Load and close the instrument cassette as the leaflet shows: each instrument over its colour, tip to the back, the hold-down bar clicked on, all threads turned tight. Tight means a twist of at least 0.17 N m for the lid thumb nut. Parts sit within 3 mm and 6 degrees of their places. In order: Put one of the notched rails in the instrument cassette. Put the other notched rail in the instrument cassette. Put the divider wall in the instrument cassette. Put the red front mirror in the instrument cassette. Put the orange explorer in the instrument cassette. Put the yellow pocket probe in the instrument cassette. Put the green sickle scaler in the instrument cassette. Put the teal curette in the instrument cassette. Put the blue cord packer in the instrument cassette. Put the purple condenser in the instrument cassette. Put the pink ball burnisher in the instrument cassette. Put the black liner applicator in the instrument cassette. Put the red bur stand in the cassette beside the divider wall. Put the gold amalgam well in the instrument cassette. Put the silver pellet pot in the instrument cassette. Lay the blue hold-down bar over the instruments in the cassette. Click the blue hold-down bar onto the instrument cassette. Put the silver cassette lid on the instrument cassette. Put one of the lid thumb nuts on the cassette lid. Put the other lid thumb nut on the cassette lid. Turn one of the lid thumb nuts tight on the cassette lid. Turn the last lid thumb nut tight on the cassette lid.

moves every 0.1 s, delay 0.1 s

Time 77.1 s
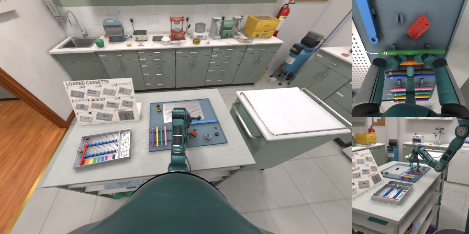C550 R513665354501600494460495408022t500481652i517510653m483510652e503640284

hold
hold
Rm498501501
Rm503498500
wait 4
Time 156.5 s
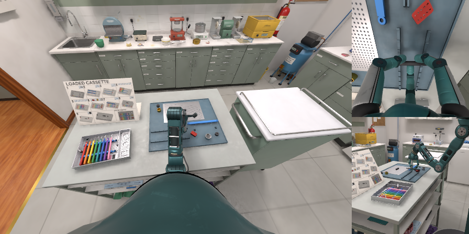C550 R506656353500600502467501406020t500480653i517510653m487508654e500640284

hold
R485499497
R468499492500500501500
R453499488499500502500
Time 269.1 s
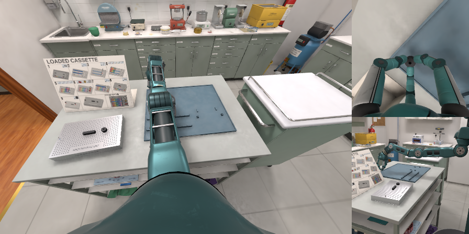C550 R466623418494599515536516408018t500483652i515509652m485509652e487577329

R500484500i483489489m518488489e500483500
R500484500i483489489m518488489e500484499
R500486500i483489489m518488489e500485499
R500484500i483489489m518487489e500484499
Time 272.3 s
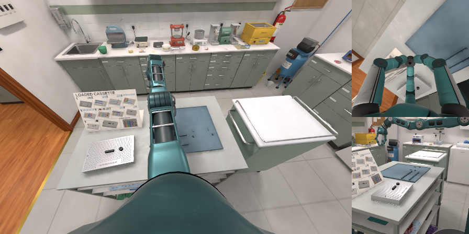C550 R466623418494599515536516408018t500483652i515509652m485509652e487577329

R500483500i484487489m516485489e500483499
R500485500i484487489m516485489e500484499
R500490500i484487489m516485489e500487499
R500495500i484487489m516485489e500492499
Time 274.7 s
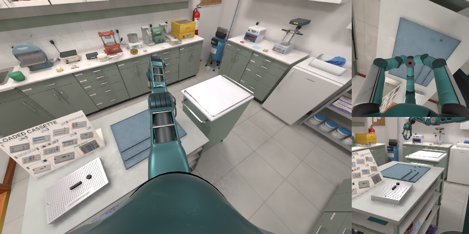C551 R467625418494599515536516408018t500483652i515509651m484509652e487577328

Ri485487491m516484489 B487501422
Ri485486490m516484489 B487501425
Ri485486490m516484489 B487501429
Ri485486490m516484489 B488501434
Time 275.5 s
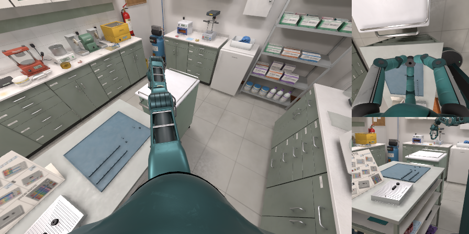C550 R467625418494599515536516408018t500483652i515509652m484509652e487577329

R498500500i485486490m516484489 B496500474
Ri485486490m516484489 B497500483
R497500500i485486490m516484489 B498500492
R498500500i485486490m516484489 B496500498
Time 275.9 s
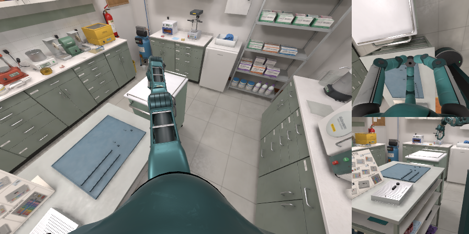C550 R466625418494599515536516408018t500483652i515509652m484509652e487578328

Ri485486490m516484489 B490500500
Ri485486490m516484489 B482500501
Ri485486490m516484489 B474500501
Ri485486490m516484489 B465500501
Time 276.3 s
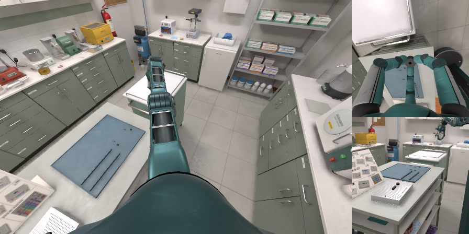C551 R466625417494599514536515408018t500483652i515509652m484509652e487577327

Ri485486490m516484489 B458500500
Ri486486490m515484489 B452500500
Ri486486490m515484489 B446500500
Ri486486490m515484489 B441500500
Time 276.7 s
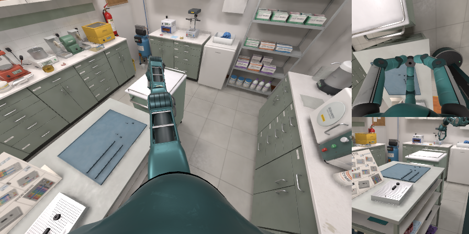C551 R466625418494599515536516408018t500483652i515509652m484509652e487577328

Ri486486490m515484489 B437500500
Ri486486490m515484489 B433500500
Ri486486490m515484489 B431500500
Ri486486490m515484489 B430500500
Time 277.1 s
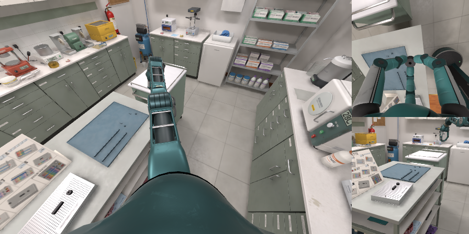C551 R466625418494599514536516408018t500483652i515509652m484509652e487577328

Ri486486490m515484489 B430500499
Ri486486490m515484489 B431500499
Ri486486490m515484489 B433500499
Ri486486490m515484489 B436500500
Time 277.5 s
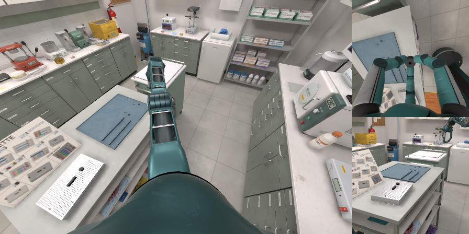C550 R466625418494599515536516408018t500483652i515509652m484509652e487578329

Ri486486490m515484489 B440500500
Ri486486490m515483489 B445500499
Ri486486490m515483489 B451500499
Ri486486490m515483489 B457500500
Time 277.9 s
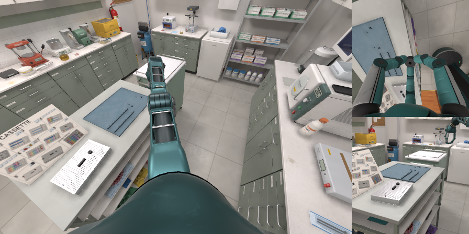C550 R466624418494599515536516408018t500483652i515509652m484509652e487578329

Ri486486490m515483489 B464500500
Ri486486491m515483489 B472500500
Ri486486491m515483489 B480500500
Ri486486491m515483489 B488500500
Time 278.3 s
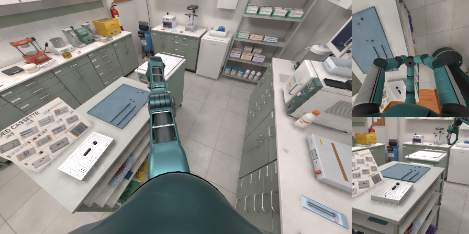C550 R466624418494599515536516408018t500483652i515509652m484509652e487578329

Ri486486490m515483489 B496500501
Ri486486490m515483489 B503500506
Ri486486490m515483489 B508500515
Ri486486490m515483489 B511501526
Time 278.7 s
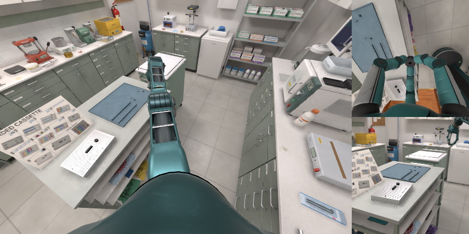C550 R466624418494599515536516408018t500483652i515509652m484509652e487578329

R498501501i486486491m515483490 B515501536
R497500500i486486491m515483489 B519501544
Ri486486491m515483489 B523501552
R499501500i486486491m515483489 B526502560
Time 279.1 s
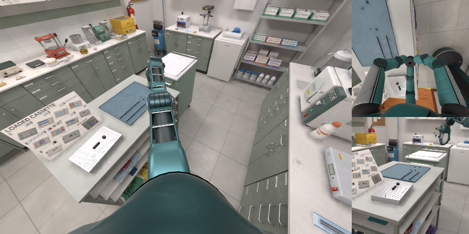C550 R466624418494599515536516408018t500483652i515509652m484509652e487577329

R499501501i486486490m515483489 B528502566
R498501501i486486490m515483489 B530502570
Ri486486490m515483489 B532502573
Ri487486491m515483489 B533503577
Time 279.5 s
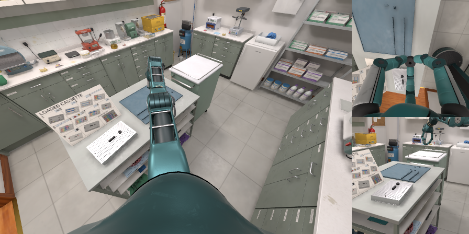C551 R465625418494599515536516408018t500483652i515509652m484509652e483577330

Ri487486491m515483489 B534503579
R499500500500499500500i487486491m515483489 B534503578
Ri487486491m515483489 B533503576
Ri487486491m515483489 B531503575
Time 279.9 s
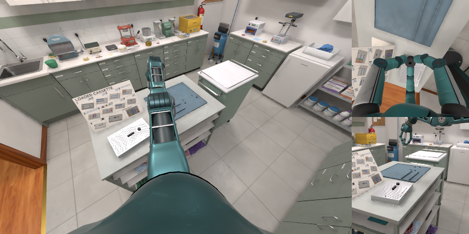C550 R465625418494599514536516408018t500483652i515509652m484509652e486577328

Ri487486491m515483489 B530502570
Ri487486491m515483489 B528502564
Ri487486491m515483489 B525502559
Ri487486491m515483489 B522502553
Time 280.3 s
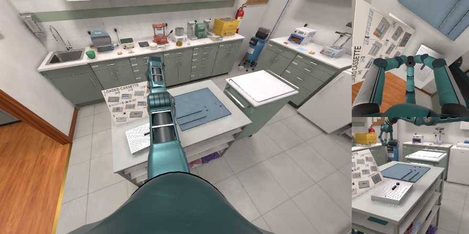C551 R466625418494599514537516408018t500483652i515509652m484509652e487577328

Ri487486491m515483489 B519502544
R501499499i487486491m514483489 B515501535
R502499499i487486491m514483489 B511501525
Ri487486491m514483489 B507501517
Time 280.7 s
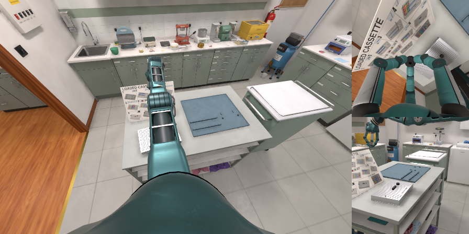C551 R466625418494599514537515408018t500483652i515509652m484509652e487577328

R503499499i487486491m514483489
Ri487486491m514483490
Ri487486491m514483490
Ri487486491m514483490
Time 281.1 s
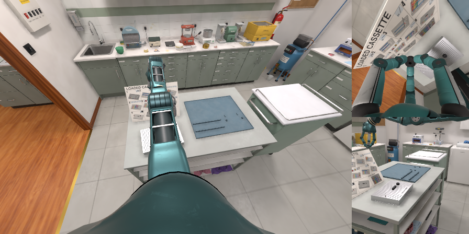C551 R466625418494599514537516408018t500483652i515509652m485509652e487577328

R499500500500501500500i487486491m514483489
Ri487486491m514483489
Ri487486491m514483489
Ri487486491m514483490
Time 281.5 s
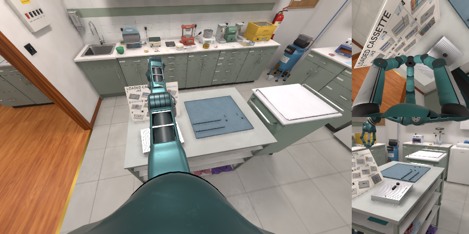C551 R466625418494599515536516408018t500483652i515509652m485509652e487577328

Ri487486491m514483490
Ri487486491m514483490
R500498500i487486491m514483489 B500500500
R500489500i487486491m514483489
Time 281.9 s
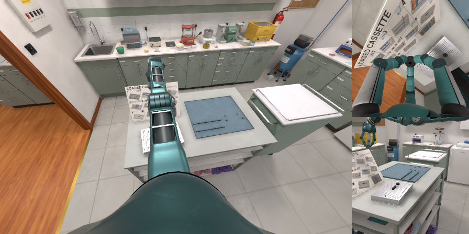C550 R466625418494599515536516408018t500483652i515509652m484509652e487577329

R499481499i487486491m514483489
R497489492500498500500i487486491m514483490
R494506483500495500500i487486491m514483490
R489526472499491500500i487486491m514483490
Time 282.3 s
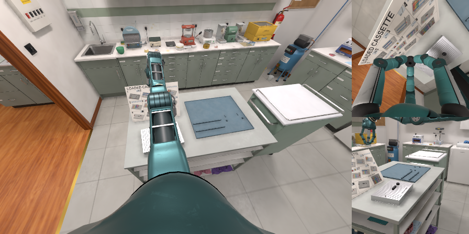C550 R466620417494599515537516408018t500483652i515509652m485509652e487579328

R485540464499488500500i487486491m514482489
R484547460499487500500i488486491m514482489
R485547459499487500500i488486491m514482489
R485547459499487500500i488486491m514482490
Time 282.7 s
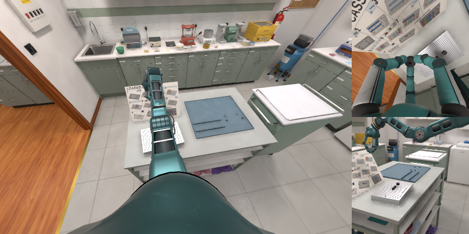C551 R459637400491599513553516417018t500483652i515509652m485509652e486609316

R484547459499487500500i488486491m514482490
R484546460499488500500i488486491m514482490
R485546460500488500500i488486491m514482489
R484546460500487500500i488486491m514482489
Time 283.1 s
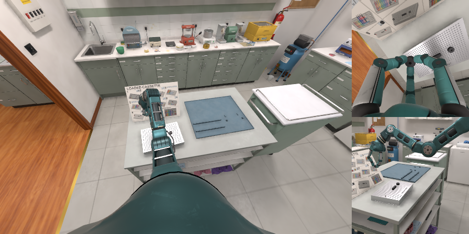C550 R453655385490599511566515427018t500483652i515509652m484509652e486623305

R485546460499487500500i488486491m514482489
R485546460499487500500i488486491m514482489
R485545461499488500500i488486491m514482489
R487537468499490500500i488486491m514482489
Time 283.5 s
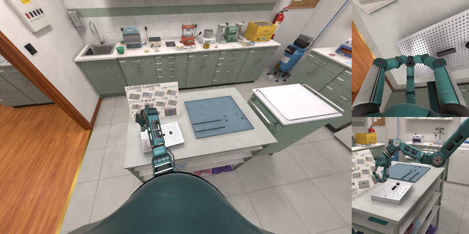C550 R446675367488599509579515441018t500483652i515509652m484509652e486635290

R491527476500492501500i488486491m514482489
R495515487500496501500i488486491m514482489
Ri488486491m514482489
Ri488486491m514482489
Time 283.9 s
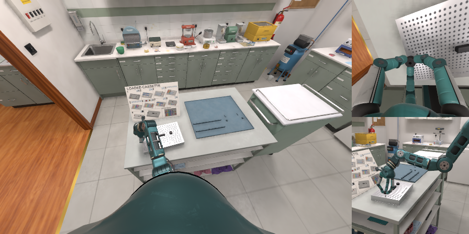C550 R442687356487599507586515451018t500483652i515509652m484509652e487640282

Ri488486491m514482489
Ri488485491m514482489
R500503500i488485491m514482489
R501507500500499499500i488485491m514482489
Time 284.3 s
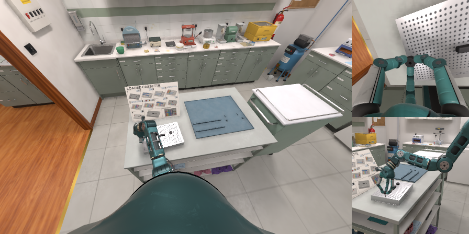C550 R441688356487599507586515450018t500483652i515509652m484509652e487640282

R501507500i488485491m514482489
R500504500i488485491m514482489
R500504500i488485491m514482489
R500504500i488485491m514482489
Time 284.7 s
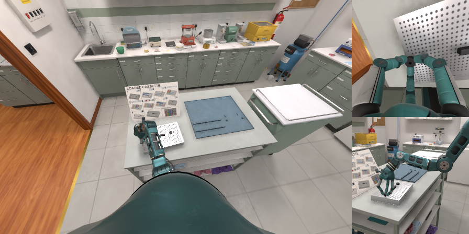C550 R442690356487599507586514451018t500483652i515509652m484509652e487640282

R500504500i488485491m514482489
R500504500i488485491m514482489
Ri488485491m514482489
Rt500516492i488485491m514482489
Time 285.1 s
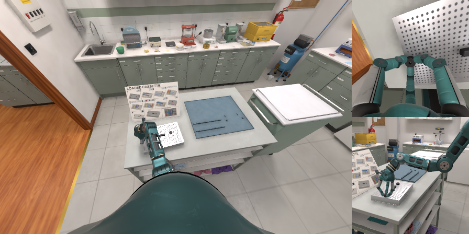C550 R442692356487599507586514451018t500483652i515509652m484509652e487640282

Ri488485491m514483489
Ri488485491m514483489
Rt500512494i490491494m511487492
Rt500504498i497496498m504495498
Rt500499500i501500500m499500500
Rt500499500i501501500
R500501500t500498500i502501500m499501500
Rt500498500i502501500m498501500
Rt500497500i503501500m497501500
hold
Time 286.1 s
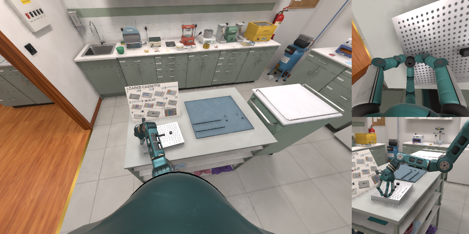C550 R442692356487599507586514451026t500479652i518510652m481511652e487640282

hold
Rt500499500i501501500
Rt500499500
hold
Rm499500500
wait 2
R500498500
R500494500e500494501
R500491500e500489501
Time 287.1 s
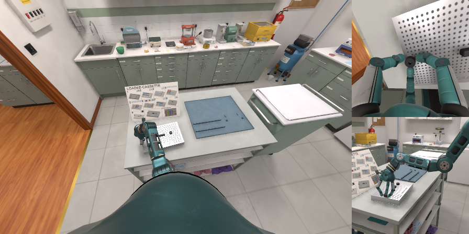C550 R442692356487599507586514451030t500477652i520511652m479512652e487640282

R500493500e500491501
hold
hold
hold
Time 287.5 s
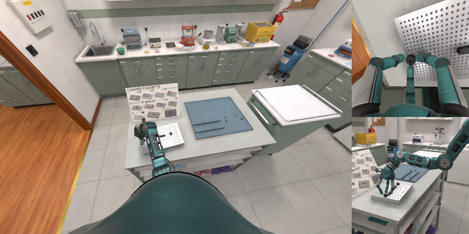C550 R442692356487599507586514451030t500477652i520511652m479512652e487640282

hold
R500497499505493497500
R501495498510485493500
R502493498515478489500
R502491499519473487500
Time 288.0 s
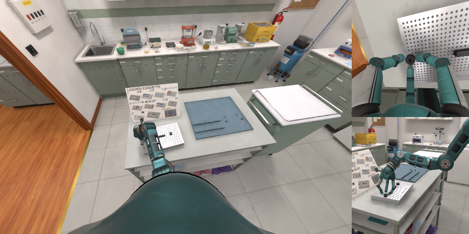C550 R442691356491599513592513462030t500477652i520511652m479512652e487641280

R503491502520471486500
R503491505521470487500
R503491507521470488500
R503490509521471488500
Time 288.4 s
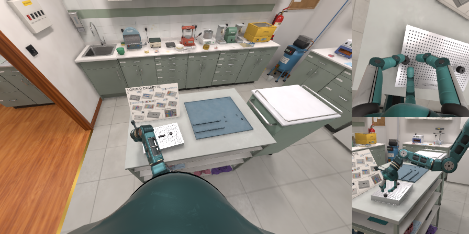C550 R443687358499591540600498506030t500477652i520511652m479512652e488643275

R502490511522471488500
R501490512522470488500
R499491513522470488500
R498491513522470488500
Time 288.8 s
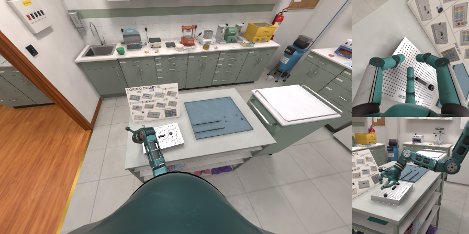C550 R444682363491574566586472544030t500477652i520511652m479512652e490644272

R497491513522470488500
R495491512522470488500
R493492511522470488500
R491493509522470488500
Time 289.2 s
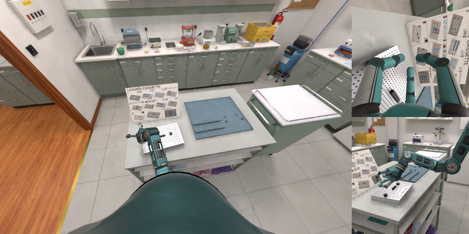C550 R442678368469553579553441561030t500477652i520511652m479512652e491644272

R490494507522470488500
R490495505522470488500
R489496503521470488500
R489498501520470487500
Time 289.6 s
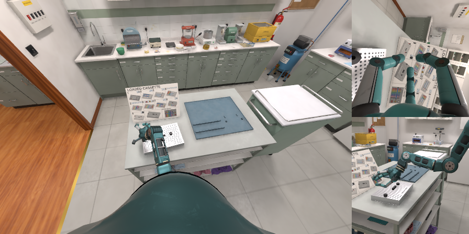C550 R437675372442536573513415552030t500477652i520511652m479512652e492643276

R489500499520470486500
R490502497520469486500
R491503494520469486500
R493505492519469485500
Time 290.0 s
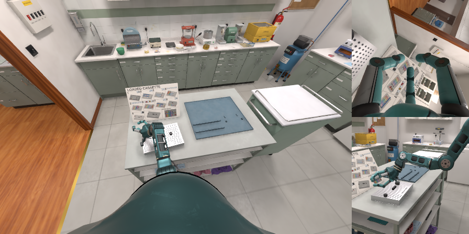C550 R432675371419531550477405521030t500477652i520511652m479512652e491641282

R495507491519470485500
R496508490518470485500
R499509489517469484500
R501509489517469483500
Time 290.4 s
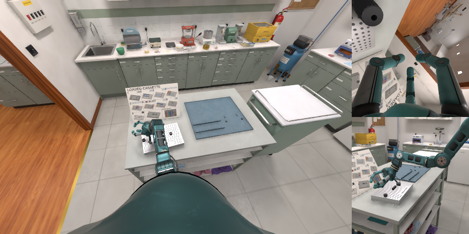C550 R429678366411541520456413478030t500477652i520511652m479512652e490638287

R503510489517469483500
R505509489516469483500
R508509489515469482500
R509508491514469481500
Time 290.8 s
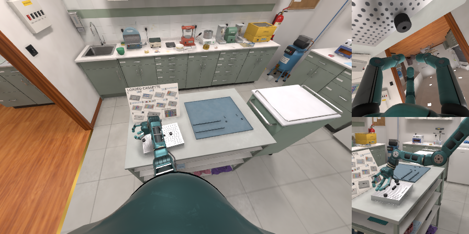C550 R431683360421561492456436437030t500477652i520511652m479512652e487635291

R510508493514469481500
R511507494513468481500
R510506495512468481500
R510505496511469480500
